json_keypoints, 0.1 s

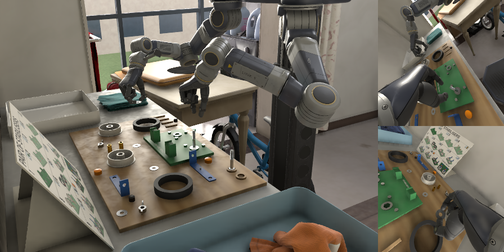R 479 -207 127, -10 20 -97, 87 49 1, 12, tips 16 27 107, 18 64 108, 6 44 66, -10 42 59, -21 41 53. L 376 94 167, 2 -2 -100, -12 99 -2, 11, tips 15 -28 124, 16 -66 126, 7 -43 68, -10 -40 60, -22 -39 55. Base. Camera 876 1076 555, -40 -84 -37, -90 44 -3
{"right": {"points": [491.7, -230.9, 243.7, 465.5, -214.4, 126.7, 493.1, -198.8, 127.0], "thumb": [16.5, 27.0, 106.6], "index": [17.9, 63.7, 107.9], "middle": [6.2, 43.7, 66.1], "ring": [-10.1, 41.7, 58.6], "little": [-21.3, 40.9, 53.2]}, "left": {"points": [372.9, 95.7, 286.6, 373.9, 109.2, 166.3, 377.7, 78.0, 166.9], "thumb": [15.2, -28.1, 124.3], "index": [15.6, -66.2, 125.5], "middle": [6.7, -42.9, 68.0], "ring": [-9.9, -39.9, 60.4], "little": [-21.7, -38.9, 54.7]}, "base": [0.0, 0.0, 0.000]}

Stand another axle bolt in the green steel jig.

{"right": {"points": [491.2, -230.4, 244.2, 466.5, -213.2, 127.2, 491.3, -199.2, 127.5], "thumb": [16.3, 28.5, 105.1], "index": [18.5, 59.9, 106.1], "middle": [6.2, 43.7, 66.2], "ring": [-10.2, 41.7, 58.4], "little": [-20.8, 40.9, 53.4]}, "left": {"points": [361.9, 146.1, 301.3, 357.9, 160.3, 181.1, 370.0, 129.9, 181.5], "thumb": [15.3, -27.7, 124.3], "index": [15.5, -66.3, 125.5], "middle": [6.7, -43.0, 70.2], "ring": [-10.0, -40.2, 62.0], "little": [-21.7, -39.5, 57.0]}}
